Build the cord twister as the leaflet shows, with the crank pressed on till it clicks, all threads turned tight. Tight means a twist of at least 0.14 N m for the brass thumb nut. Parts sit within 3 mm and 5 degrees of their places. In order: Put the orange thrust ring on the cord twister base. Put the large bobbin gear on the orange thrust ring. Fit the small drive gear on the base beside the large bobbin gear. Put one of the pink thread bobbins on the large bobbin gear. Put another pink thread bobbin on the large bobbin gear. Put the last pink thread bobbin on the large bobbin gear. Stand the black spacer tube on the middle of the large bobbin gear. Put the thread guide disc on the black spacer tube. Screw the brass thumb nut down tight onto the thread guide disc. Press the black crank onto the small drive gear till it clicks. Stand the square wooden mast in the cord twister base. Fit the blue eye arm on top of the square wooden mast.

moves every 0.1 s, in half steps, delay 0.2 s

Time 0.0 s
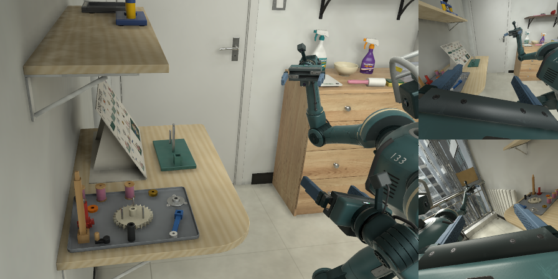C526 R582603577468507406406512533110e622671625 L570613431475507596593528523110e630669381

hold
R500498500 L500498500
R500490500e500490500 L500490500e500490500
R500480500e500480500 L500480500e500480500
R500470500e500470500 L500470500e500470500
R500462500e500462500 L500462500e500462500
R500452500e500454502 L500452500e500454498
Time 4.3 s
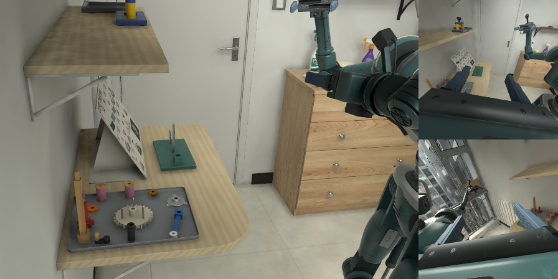C526 R582543577468507406406512533110e622611625 L560559437468517593594516529074e630604379

L446558507486476478500
L450562497486474480500
L452566489486472480500
L458570479486472480500
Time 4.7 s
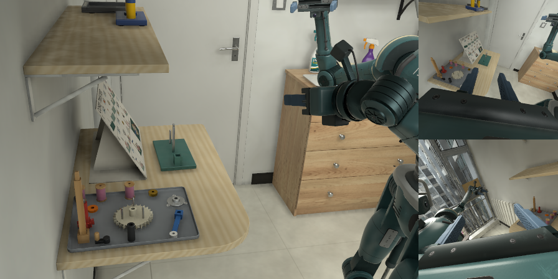C526 R582543577468507406406512533110e622611625 L548571439458533585590503543045e630596377

L463572471486472482500
L469574461486470484500
L475574453488470486500
L481574446488470486500
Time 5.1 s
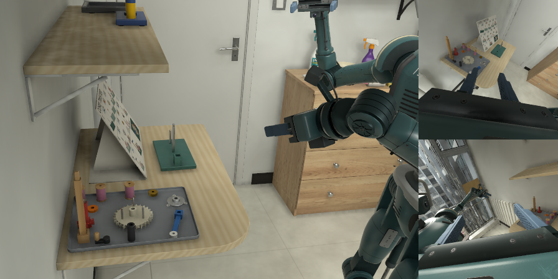C526 R582543577468507406406512533110e622611625 L539586435448547571579496561045e632593376

L487576438488468488500
L495576430488468488500e548392489
L504574424488468488500e538386499
L510570416488468490500e528406507
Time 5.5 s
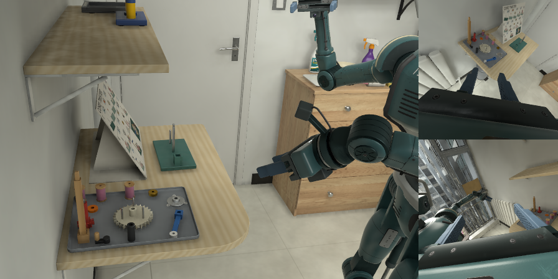C526 R582543576468507406406512533110e622611625 L535602423439558553563495578045e639585373

L518572412490468492500
L526568413492470494500
L534564415492472494500
L540562419494472494500
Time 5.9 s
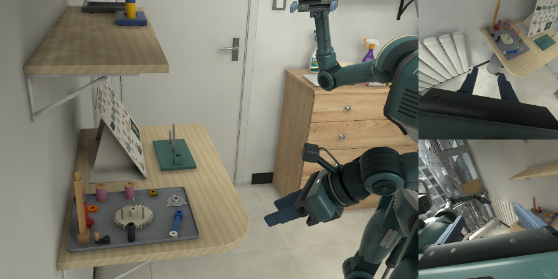C526 R582543577468507406406512533110e622611625 L538620402432566532540497592045e647562374

L544558425494474494500
L537544441496480496500
L527528459498486496500
L512514480
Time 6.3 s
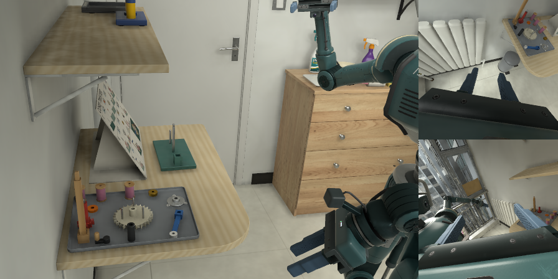C526 R582543577468507406406512533110e622611625 L546630388431570517524500597045e649557376

hold
L500500500
hold
hold
hold
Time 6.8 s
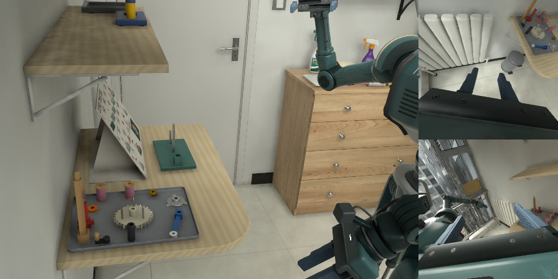C526 R582543577468507406406512533110e622611625 L548633384431571514520500598045e651556376

Le506508498
Le512520494
Le514526492
Le514528492
Le516530492
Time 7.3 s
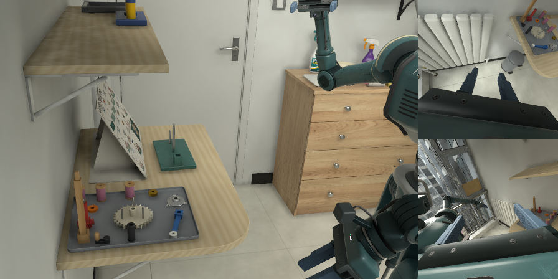C526 R582543577468507406406512533110e622611626 L548633384431571514520500598045e652559375

Le512528494
Le512528494
Le508524496
Le510526496
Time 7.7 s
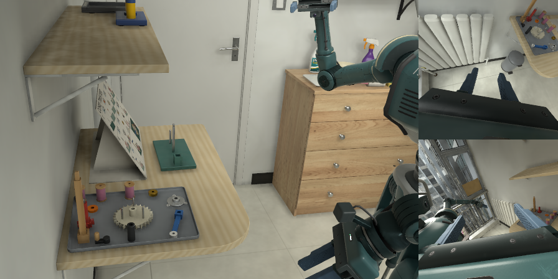C526 R582543577468507406406512533110e622611625 L548633384431571514520500598045e655565374

L500500500498500500500e512528496
Le506520498
hold
L500502500
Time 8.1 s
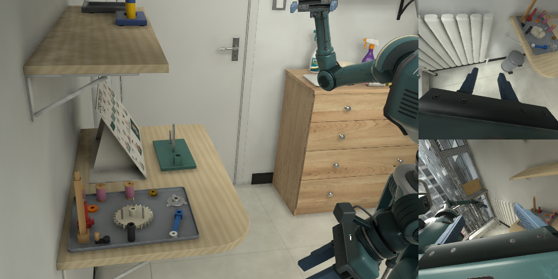C526 R582543577468507406406512533110e622611625 L548633384431571514520500598045e657569373

hold
hold
B502499498
B510497489
B521494477
